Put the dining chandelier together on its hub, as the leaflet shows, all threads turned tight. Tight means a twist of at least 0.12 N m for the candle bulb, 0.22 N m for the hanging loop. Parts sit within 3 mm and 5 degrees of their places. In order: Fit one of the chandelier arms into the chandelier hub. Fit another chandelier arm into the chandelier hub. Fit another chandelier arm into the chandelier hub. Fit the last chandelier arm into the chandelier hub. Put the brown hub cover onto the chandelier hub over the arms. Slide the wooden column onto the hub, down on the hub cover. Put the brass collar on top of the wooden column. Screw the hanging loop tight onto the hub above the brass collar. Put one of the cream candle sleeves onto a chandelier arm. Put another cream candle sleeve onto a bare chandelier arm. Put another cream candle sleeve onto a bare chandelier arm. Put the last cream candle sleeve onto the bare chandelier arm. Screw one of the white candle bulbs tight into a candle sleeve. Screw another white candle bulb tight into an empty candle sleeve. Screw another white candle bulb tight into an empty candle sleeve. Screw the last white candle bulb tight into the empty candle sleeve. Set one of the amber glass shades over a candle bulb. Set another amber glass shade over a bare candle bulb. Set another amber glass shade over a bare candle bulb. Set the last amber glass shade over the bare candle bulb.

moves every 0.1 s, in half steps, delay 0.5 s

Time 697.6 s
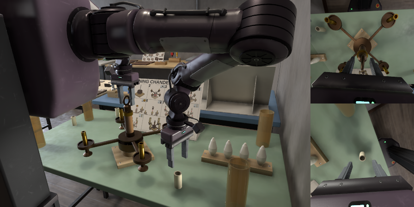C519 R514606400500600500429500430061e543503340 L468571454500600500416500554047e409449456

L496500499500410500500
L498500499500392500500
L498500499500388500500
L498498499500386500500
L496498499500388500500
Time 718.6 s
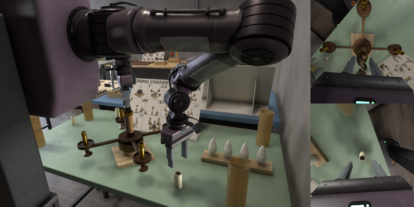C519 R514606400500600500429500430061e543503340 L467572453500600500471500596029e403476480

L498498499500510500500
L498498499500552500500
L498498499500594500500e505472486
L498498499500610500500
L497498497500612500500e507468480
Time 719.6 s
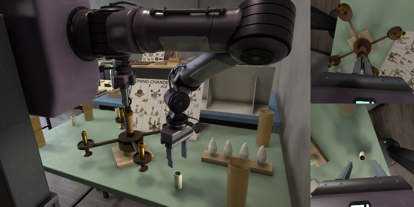C519 R514606400500600500429500430061e543503340 L467572454501600500538500592007e403470477

L495498495502614500500e513468468
L492498494502614500500
L492498494502614500500
L492498494502612500500e514472464
L491498496502614500500
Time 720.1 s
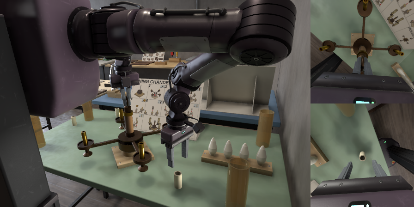C519 R514606400500600500429500430061e543503340 L467573454500600499600500500007e405462471

L491498496502614500500e510488481
L491498496502614500500e505500497
L491498496500614500500e504498493
L491498498500614500500e505500495
L491498498500612500500e502502501
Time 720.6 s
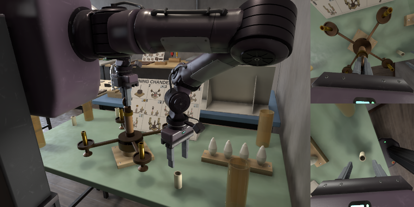C519 R514606400500600500429500430061e543503340 L468573454500600500557500418007e408453462

L491498498502612500500e504500499
L492498500502612500500e502502500
L492498500500614500500e500504502
L492498500502614500500e502502500
L492498500502612500500e502500500
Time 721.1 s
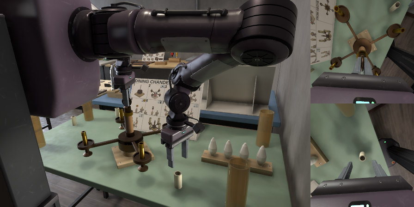C519 R514606400500600500429500430061e543503340 L468573453500600500446500416007e408453461

L494498501502612500500e507492486
L494498501502602500500
L494498501502560500500
L494498501502520500500
hold
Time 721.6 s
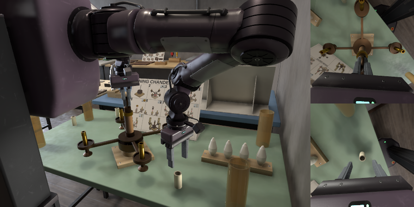C519 R514606400500600500429500430061e543503341 L467573453500600500400500497007e408452461

hold
L496498499500500500500
hold
hold
hold
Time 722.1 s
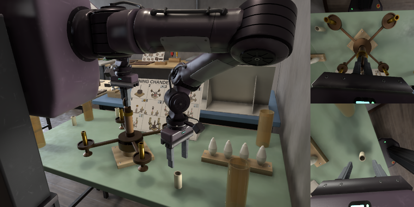C519 R514606400500600500429500430061e543503341 L467573453500600500416500554007e409450458

L498498499500500500500
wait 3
L498498499500500500540
L498498499500500500540
L498498499500500500540
L498498499500500500540
L498498499500500500540
L498498499500500500537
hold
L496500499
hold
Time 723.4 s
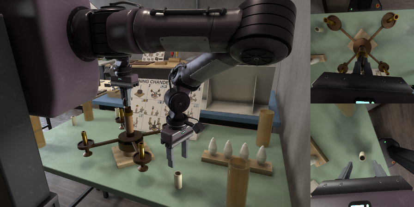C519 R514606400500600500429500430061e543503341 L467573453500600500416500554024e410450457

hold
L498498499500498500500
L498498499502464500500
L496498501501418498500
L496500501500394498500
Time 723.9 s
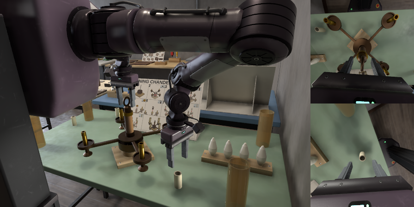C519 R514606400500600500429500430061e543503341 L467573453500600500416500554054e410450457

L496500501500390500500
L496498499500388500500
L498498499500388500500
L498498499500388500500
L497500497500388500500e497528523
L498500499500388500500
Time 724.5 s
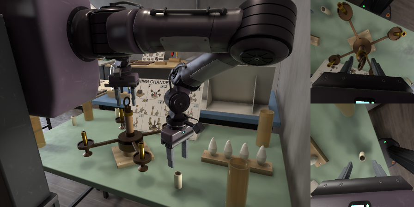C519 R514606400500600500429500430061e543503341 L467573453500600500400500496054e407455464

L496498499500390500500
L498498499502390500500
L498500499502390500500
L498500499500422500500
L498498499500466500500
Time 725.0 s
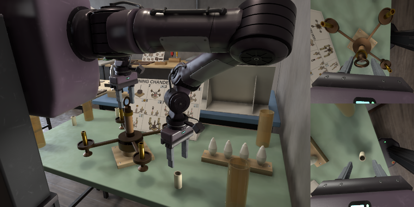C519 R514606400500600500429500430061e543503340 L467573453499600500455500411054e405463472

L498498499
hold
L496500499500502498460
L496500499500502498460
L498498499500500500460
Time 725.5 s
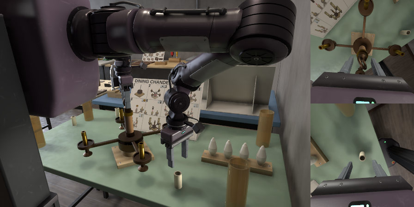C519 R514606400500600500429500430061e543503340 L467573453499600500539500408054e404470477

L498498499500500500460
L498498499500500500466
hold
hold
hold
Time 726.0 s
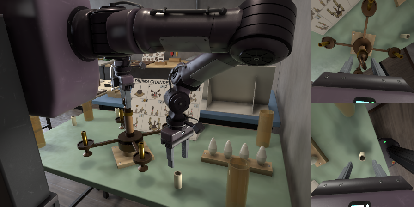C519 R514606400500600500429500430061e543503340 L467573453500600500540500408042e404470477

hold
hold
hold
L498500500502508500500
L498500500502520500500e506492492
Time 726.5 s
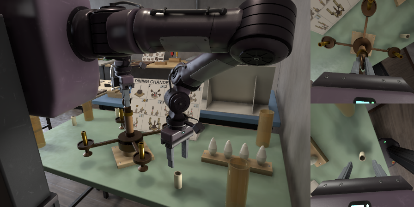C519 R514606400500600500429500430061e543503341 L467573453500600500540500408009e404470477

L498500499500526500500
L498500499500528500500
L498500499500524500500
L498500499500490500500
hold
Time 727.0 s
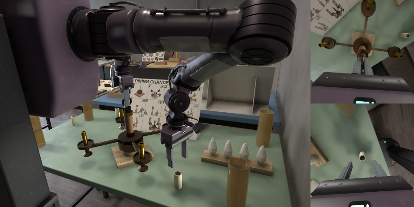C519 R514606400500600500429500430061e543503341 L467573453500600500535500406008e404469477

hold
hold
hold
L498500499500506500500
L498500499500512500500
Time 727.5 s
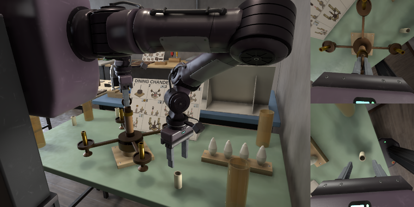C519 R514606400500600500429500430061e543503340 L467573453500600500531500405008e404469476

L498500499500514500500
L498500499500514500500
hold
hold
R498498499500500500485 L496500499500506500521
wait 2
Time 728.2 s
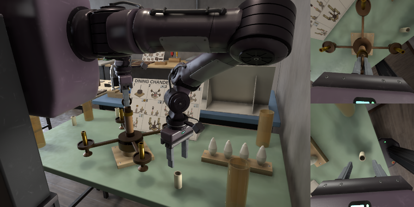C519 R514606400500600500429500430061e543503340 L467573453499600500526500403008e404469476

hold
hold
L498498499
R498502499 L498496499
R500516498500498500500 L498488499
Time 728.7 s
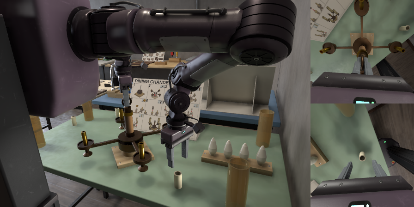C519 R514606400500600500429500430056e543503340 L467573453499600500524500403009e404469476

R500532498500496500500 L498476499
R500538498500494500500 L498460499
R500534498500494500500 L496444501
R498520499 L492426508500494500500
L484420520500488500500
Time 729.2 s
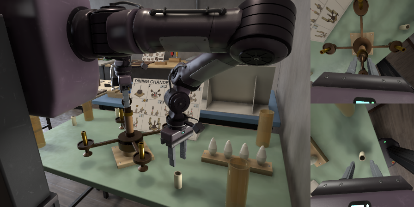C519 R514607400500600500429500430046e543503341 L467572453499600500522500402029e404468476

L469452549500478500500
L455496575500470500500
L449530585500466500500e451516527
L449546585500464500500
L452554580500462500500
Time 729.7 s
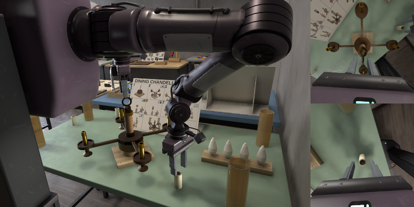C519 R515615400500600499432500427046e545504346 L466558455500600500525500403029e397460474

L453556577502462500500
L453554576502464500500
L451554578502464500500
L451556578502464500500
L451556578500464500500
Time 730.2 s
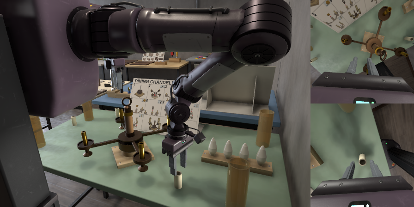C519 R514615400500600499432500427046e545504346 L455561476500600499552500415029e384465482

L451554578500464500500
L454554579502462500500e486534512
L454554579502462500500e488538511
L453554577502464500500e487556514
L453554577502464500500e486558512
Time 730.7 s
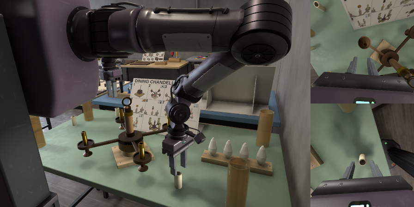C519 R514615400500600500432500427046e545504345 L442577497500600500578500438029e375476487

L453554577500464500500
L458548570500470500500
L463542561502478500500e505550505
L469534549502484500500
L472528538502488500500
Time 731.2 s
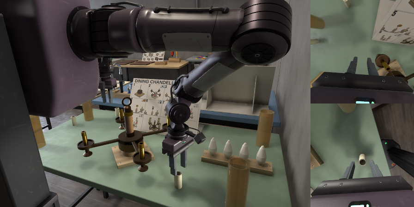C519 R515615400500600500432500427046e545504345 L430592519500600500595500469029e370488491

L485514522
hold
hold
hold
L498498499
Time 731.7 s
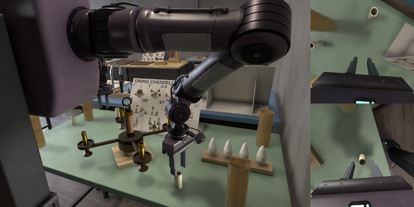C519 R514615400500600500432500427046e545504345 L419605538500600500600500493029e372499492

hold
R496506499
R494518499
R496532499
R496540501
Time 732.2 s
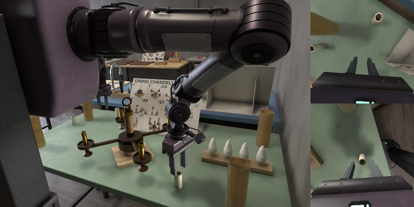C519 R514615400500600500432500427046e545504345 L419606539500600501600500493029e372500492

R498536500
R498528499
R497518497
hold
R498500499
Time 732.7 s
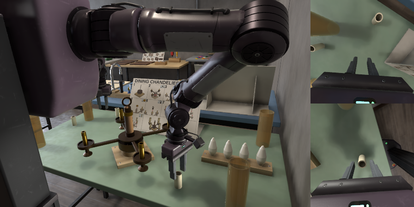C519 R514621400500600499432500427046e547505351 L419606539500600501600500493029e372500492

hold
hold
R498498499500500500473
hold
hold
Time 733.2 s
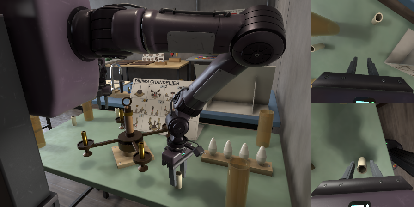C519 R514626400500600500432500427046e548506354 L419606539500600501600500493029e372500492

hold
hold
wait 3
R498492500502500500492
R498478500
R498458500
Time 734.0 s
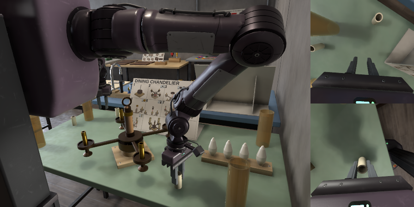C519 R514626400500600500432500427026e548506354 L419606539500600501600500493029e372500492

R498438500
R495424514498498500500
R494414534498496500500
R491414556500494498500
R488424575500494498500
R485436588498494499500
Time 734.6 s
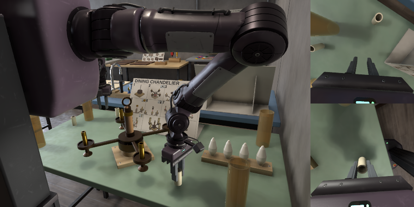C519 R514619400500600500432500427026e546504347 L419606539500600501600500493029e372500492

R485444596500494500500
R481452599500494500500
R477458598500494500500e503472621 Le504502501
R471462600500492500500e493450621
R469462600502492500500e476438619
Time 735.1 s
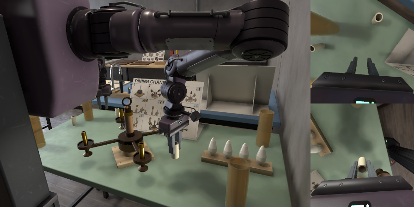C519 R512596417501600500435500424026e550503360 L419606539500600501600500493029e372500492

R465460599502494500500e467434609
R461458594502494500500e457448601
R451456586502494500500e451450592
R439454577500494500500e445452586
R427448561500492500500e441456576
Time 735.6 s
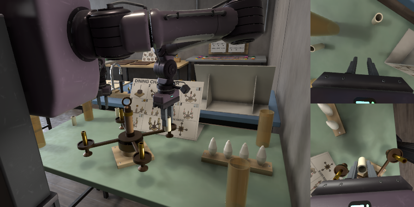C519 R506586442500600500440500420026e549493391 L419606539500600501600500493029e372500492

R415448539502492500500e437450563
R407448517502494500500e440454550
R402450495500494500500e443452537
R404454478500492500500e443454528
R405458464500492500500e450464523
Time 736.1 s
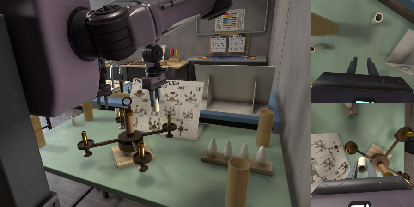C519 R493574466501600500445500417026e536478415 L419606539500600501600500493029e371500492

R406462453500494502500e456476521
R409464448500494502500
R410468444500494500500
R410474438500492500500
R412482435500492500500
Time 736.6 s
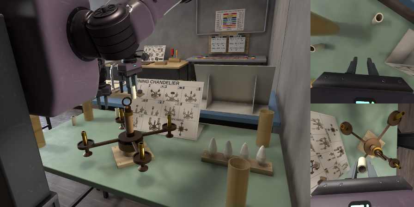C519 R467561467502600501451502413026e520465424 L418606539500600500600500493029e371500492

R411492433498494500500e438490525
R416514434499494502500
R428542442500494502500
R448570457
R473592476500498500500
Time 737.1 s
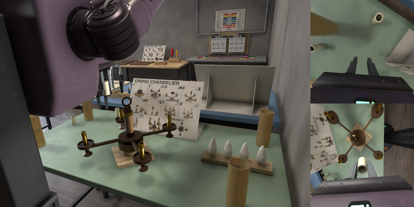C519 R442553453502600501456502410026e506461431 L418606539500600500600500493029e372500492

R491594490
R501584496
R503564497
R501542498
R501524498
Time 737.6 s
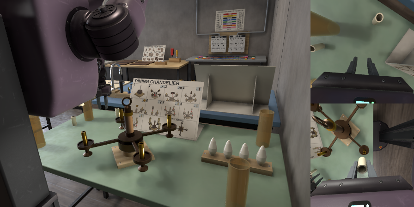C519 R423564438502600501460502408026e489467441 L418606539500600501600500493029e372500492

R501514498
R501508498
hold
hold
hold
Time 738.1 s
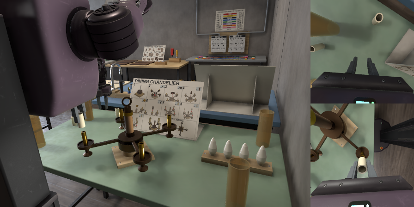C519 R423582438502600501461501408026e484476445 L419606539500600501600500493029e372500492

hold
hold
R503498495
hold
hold
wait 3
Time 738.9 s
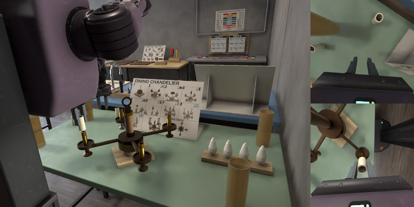C519 R423584438502600501461502408026e484477446 L418606539500600500600500493029e372500492

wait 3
R503502495
R503506495
R503508497
R501508498
R501508496
R501508496
R501508498
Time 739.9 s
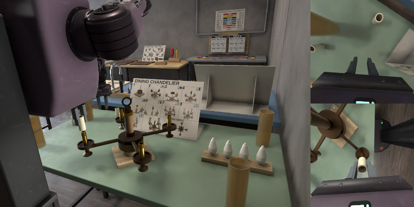C519 R423584438502600501461502408026e484477446 L418606539500600500600500493029e372500492

R501498498
hold
hold
hold
hold
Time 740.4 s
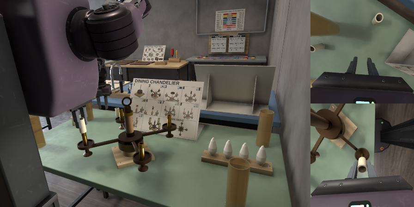C519 R423586437502600501461502408026e484478446 L418606539500600501600500493029e372500492

hold
hold
R501500498
R501502498
R500502498
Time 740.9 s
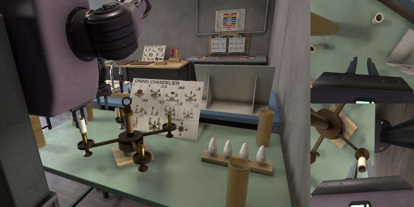C519 R423586437502600501461502408026e484479446 L418606539500600500600500493029e372500492

hold
R500498498
R500498498
hold
hold
R500500498
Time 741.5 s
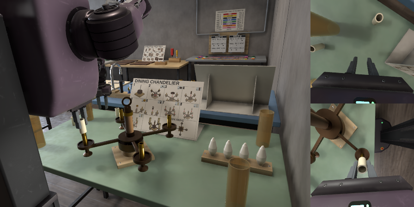C519 R423587438502600501461502408026e484479446 L418606539500600500600500493029e372500492

R501500498
R501504498
R501508498
R501506496
hold
R501500498
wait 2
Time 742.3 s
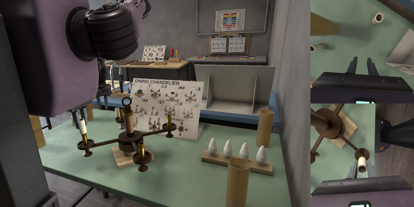C519 R423588438502600501461501408026e484479446 L418606539500600500600500493029e372500492

hold
R501510498
R501522498
R501532496
R501536498
R501538498
R501534498e499532506
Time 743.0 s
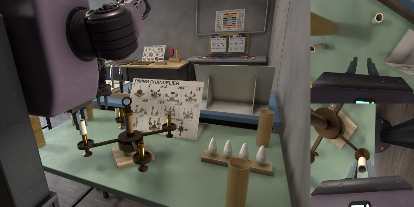C519 R423589438502600501461502408026e483480447 L418606539500600500600500493029e372500492

R501526496e503534505
R501516498e509528504
R501508498e509520502
R501506498e504508501
hold
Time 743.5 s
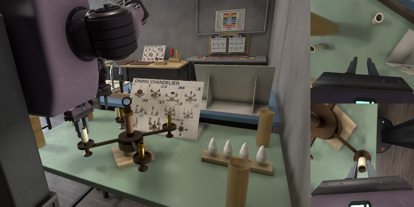C519 R423599438502600501461501408026e481487448 L418606539500600500600500493029e372500492

hold
hold
R501500498
hold
hold
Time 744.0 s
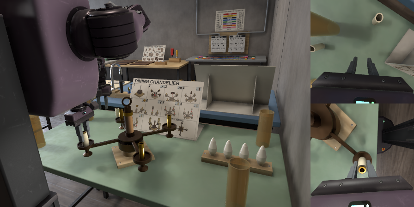C519 R424601438502600501461502408026e482491449 L418606539500600501600500493029e372500492

hold
hold
hold
hold
hold
R501498498500500500520 L501498498500500500517
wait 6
Re513518501
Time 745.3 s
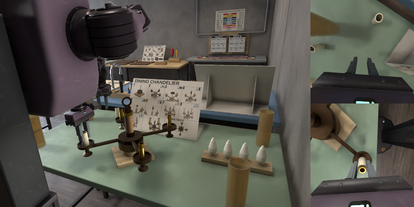C519 R424601438502600501461501408026e482491449 L419606539500600500600500493040e372500492

Re521536501
R501500498e523538501
R501494498e512522499 L504498509506504501500
R500482498 L511500526512510499500
R499464496 L516504541518516498500
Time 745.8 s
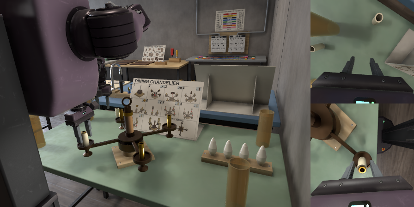C519 R424601438502600501461501408046e483493449 L419606539500600500600500493046e372500492

R499444496 L519504553526520496500e508518500
R501424498 L523504560532526494500e500522500
R501406498e518436487 L525504566535530491500e500516500
R501396498e518432483 L527504569536532489500
R501390498e522438480 L529504569536532487500
